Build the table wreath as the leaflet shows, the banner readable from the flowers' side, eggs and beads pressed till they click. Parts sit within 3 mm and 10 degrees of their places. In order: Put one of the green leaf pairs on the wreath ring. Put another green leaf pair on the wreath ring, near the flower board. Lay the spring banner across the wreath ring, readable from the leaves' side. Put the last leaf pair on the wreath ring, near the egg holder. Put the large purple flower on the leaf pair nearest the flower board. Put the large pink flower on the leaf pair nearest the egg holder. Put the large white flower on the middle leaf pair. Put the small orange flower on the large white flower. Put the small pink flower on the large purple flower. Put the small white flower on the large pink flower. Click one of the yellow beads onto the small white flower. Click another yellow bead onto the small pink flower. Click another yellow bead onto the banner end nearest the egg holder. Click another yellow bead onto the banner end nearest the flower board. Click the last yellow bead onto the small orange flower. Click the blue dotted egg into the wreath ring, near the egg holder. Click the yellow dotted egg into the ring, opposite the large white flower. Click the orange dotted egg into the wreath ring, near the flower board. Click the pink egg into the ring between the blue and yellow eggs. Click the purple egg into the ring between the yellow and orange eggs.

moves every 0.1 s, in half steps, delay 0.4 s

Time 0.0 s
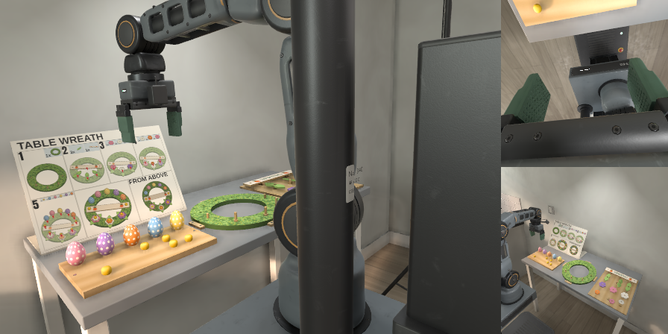C512 R453515425501600500571499570094e524464380

hold
B500500498
B500500494
B501500487
B501500480
B502500474
R501500501 B502500469
B502500463
B502500457
B503500452
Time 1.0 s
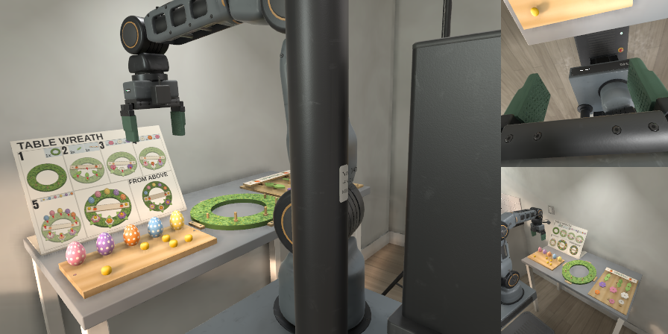C512 R455515428501600500573499568094e524464381

B503500448
B503500442
B504500437
B504500433
R501500501 B504500430
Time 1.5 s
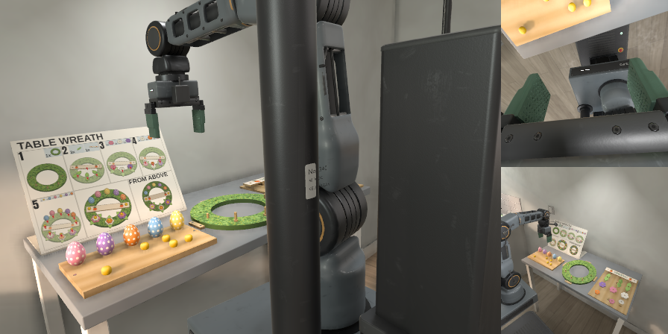C512 R464515441501600500583499556094e526464384

B504500427
B505500423
B505500420
B505500417
B505500416
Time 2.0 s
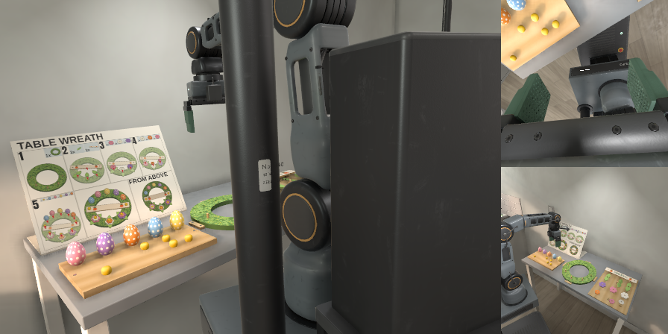C512 R482515458501600500594499535094e529464388

B505500415
B505500413
B505500414
B505500413
B505500414
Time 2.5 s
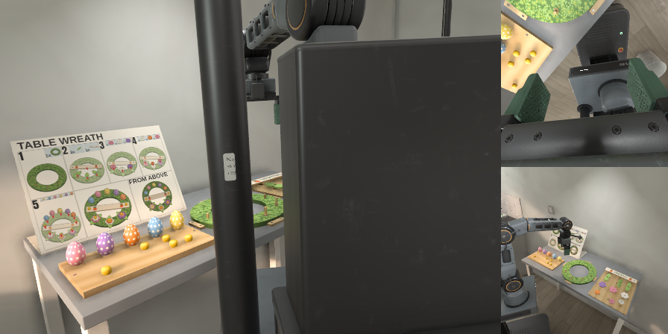C512 R510515473501600500600499506094e534464392

B505500415
B505500416
B505500418
B505500420
B505500423
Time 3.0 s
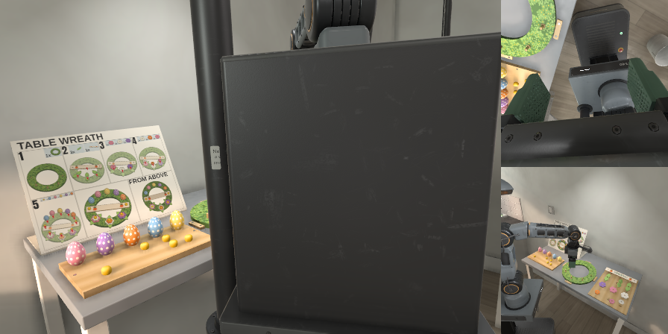C512 R547515478501600500596499471094e542464394

B505500427
B505500430
B504500435
B503500440
B503500445
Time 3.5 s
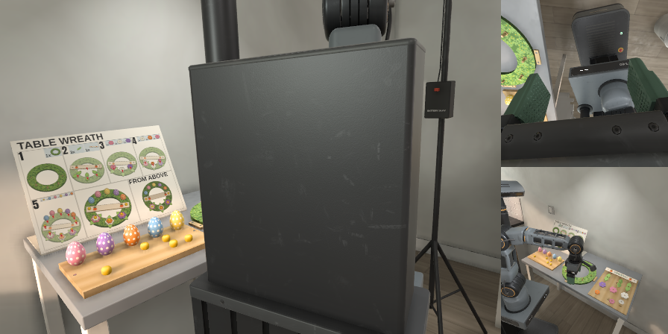C512 R575515474500600500584499446094e547464394

B504500449
B503500455
R499500501 B502500460
B502500466
B502500472
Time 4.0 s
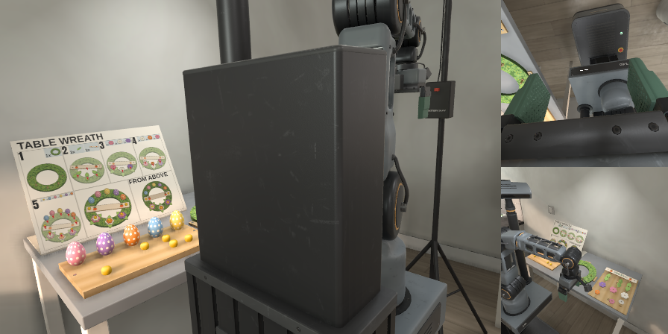C512 R598515463500600499569499428094e552464393

B502500478
B501500484
R499500501 B501500491
B502500497
B511500502
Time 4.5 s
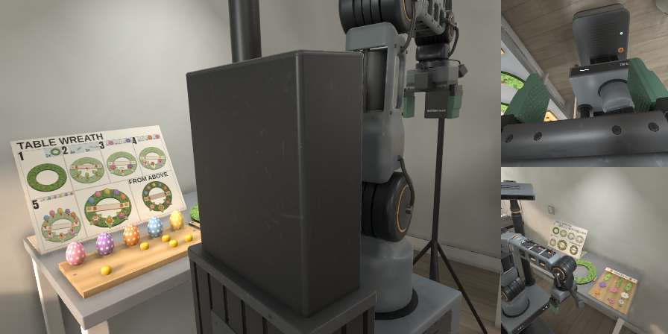C512 R610515455500600499558499419094e555464392

B525500504
B540500505
B549500505
B551500506
B546500506
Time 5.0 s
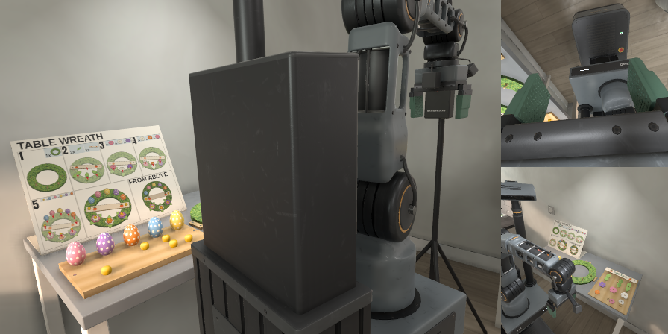C512 R614515454500600500556499417094e557464393

B535500505
B520500503
B506500502
B501500507
B501500514
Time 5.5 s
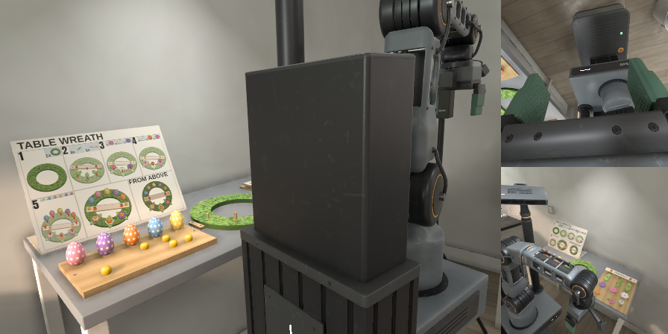C512 R632515470500600499558499418094e576464407

B502500522
B503500529
B504500535
B505500540
B506500546
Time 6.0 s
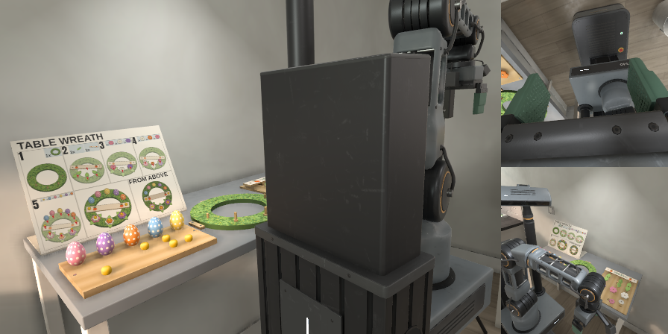C512 R635515474500600499559499420094e580464410

B507500552
R499500501 B507501557
B508501561
B509501565
B509501569
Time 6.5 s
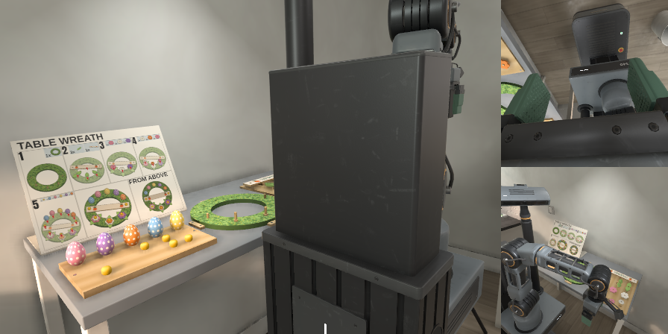C512 R626515485500600499570499428094e581464414

B509501573
B510501576
B510501579
B510501581
B511501583
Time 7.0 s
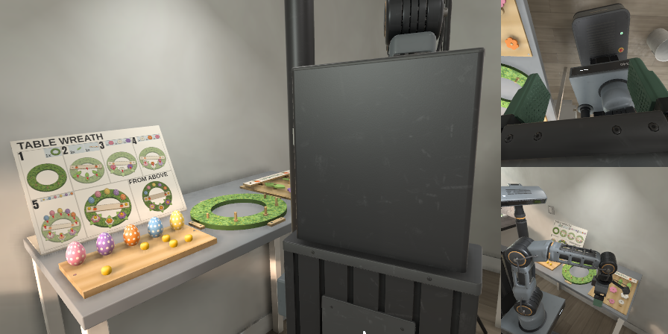C512 R607515500500600500585499447094e580464420

B511501583
B511501585
B511501585
B511501584
B511501583
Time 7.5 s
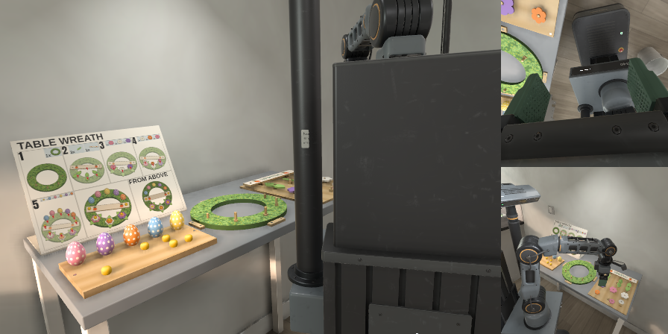C512 R579515511501600500597499474094e576464427

B510501582
B510501579
B510501577
B510501573
B509501569
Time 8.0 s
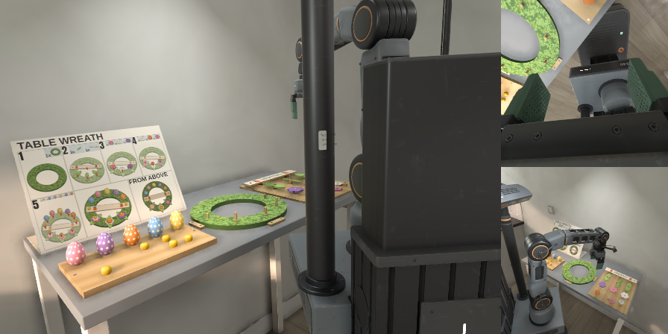C512 R546515514501600500600499506094e571464434

B508501566
B508501561
B507501557
B506501551
B506501545
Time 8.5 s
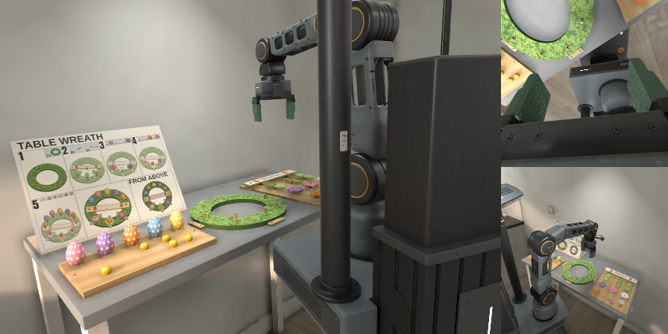C512 R518515508501600500594499534094e564464438

B505501540
B504501533
B503501527
R501500501 B503501521
B502501515
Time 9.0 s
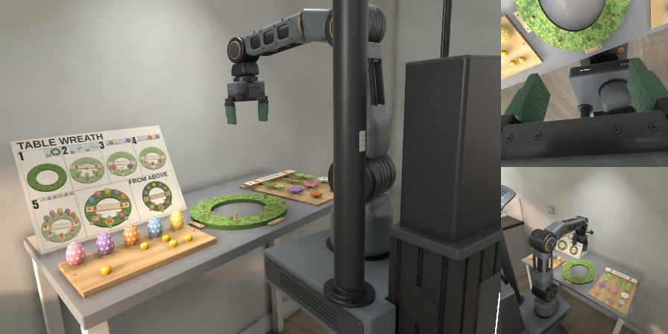C512 R499515498501600500585499553094e559464439

B501501508
hold
hold
R500500500500500500460 B500500500
R500500500500500500460
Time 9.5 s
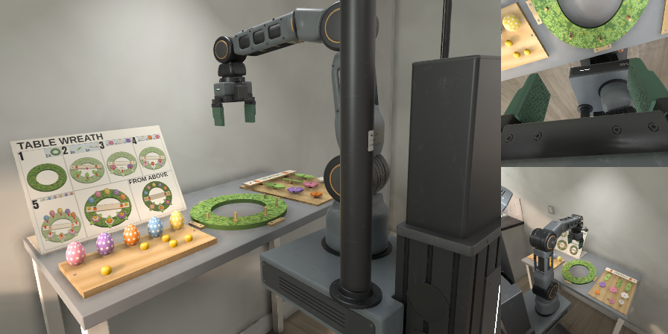C512 R492515493501600500580499561094e557464439

R500500500500500500460
hold
hold
R500500500500500500460
R500500500500500500465
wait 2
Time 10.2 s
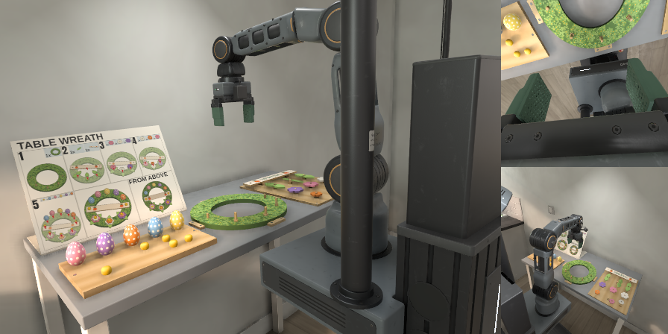C512 R491515493501600500579499561087e556464439

hold
R502502504
R509514520
R518532539500498500500
R527548559500496500500
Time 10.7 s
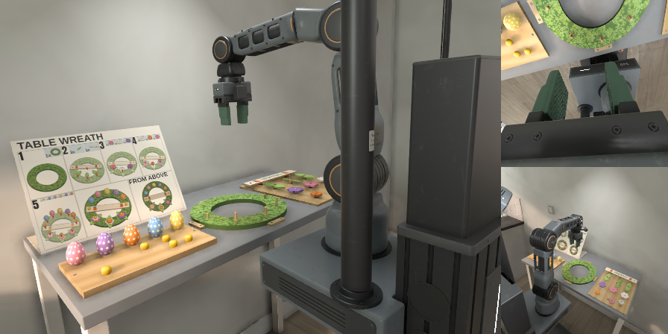C512 R491515493501600500579499561043e556464439

R532560571
R534564575500496500500
R534566575
R535568577501496501500
R535566577
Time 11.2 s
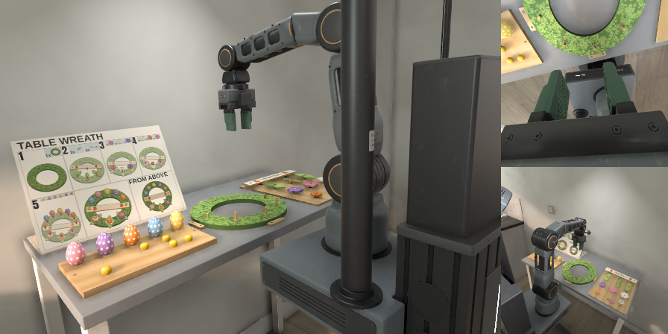C512 R495521500501600500578500562043e555465442

R536566575501498499500
R535566577501496499500
R534568575
R534566575501496501500
R535566577
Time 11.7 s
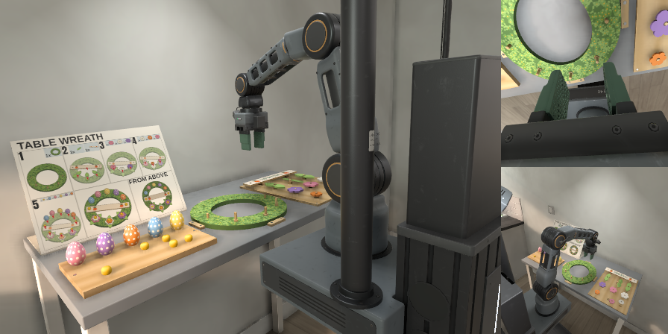C512 R504539521500600500576501564043e549467453

R535566577503496500500
R535566577501496499500
R532560574
R528550564501498501500
R521536547
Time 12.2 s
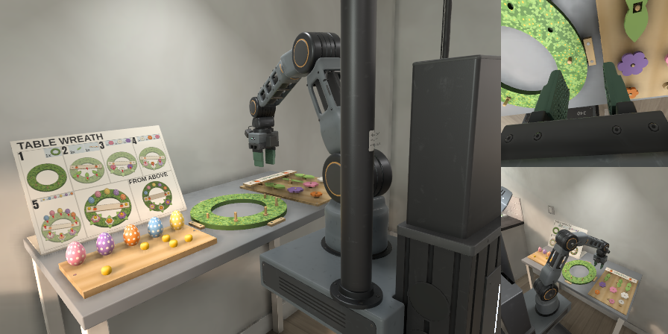C512 R513557541500600499574501567043e545474471

R512518525501498499500
R503506508501498499500
hold
hold
R497516500
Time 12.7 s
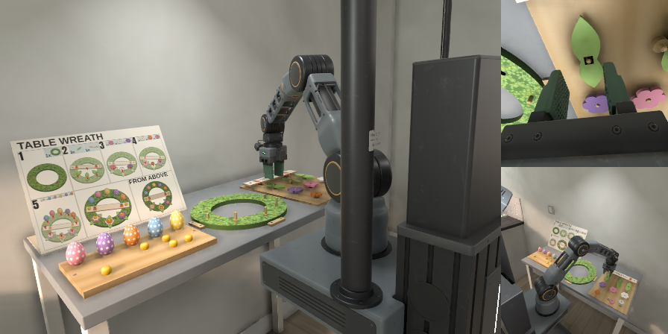C512 R522572559499600499573501569043e544484487

R496532499
R497538497
R499530499
R500516500
R500506500
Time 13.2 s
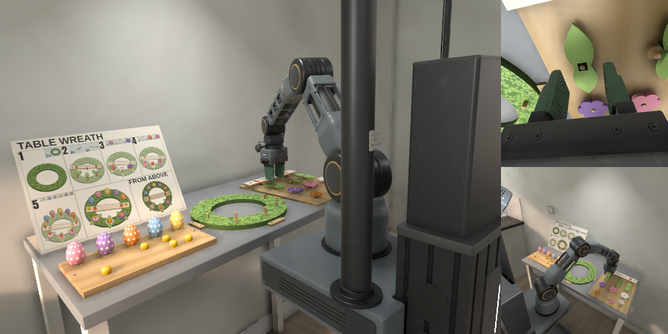C512 R522574560500600500572500569043e544485488

hold
R500500500500500500479
hold
hold
hold
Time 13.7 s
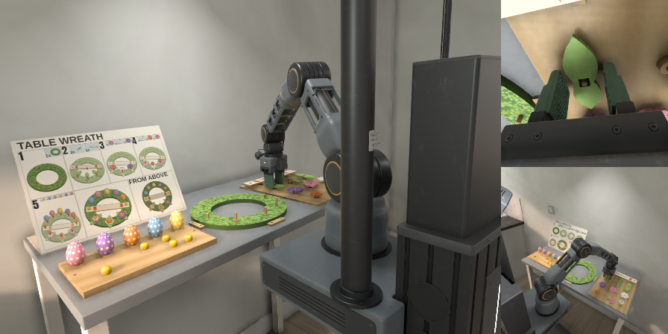C512 R521580559500600500572500569043e543488490

hold
hold
hold
hold
R500478500
R498458493
